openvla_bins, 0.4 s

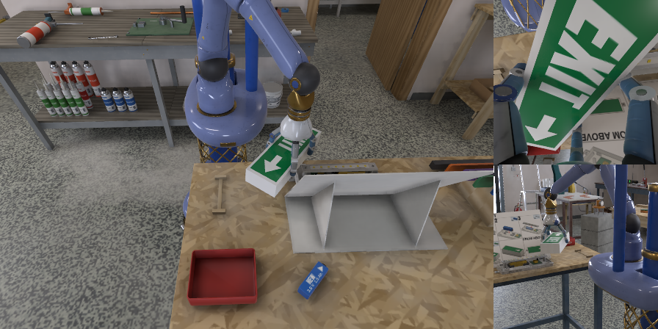R 136 -25 826, 0 71 71, 81 42 -42, 122, tips 0 -82 146, 53 34 148, -53 34 148. Base. Camera 691, -1 -71 -71

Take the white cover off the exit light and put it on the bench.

99 132 132 127 87 87 192 128 128 128 128 128 128 128 128 128 128 128 128
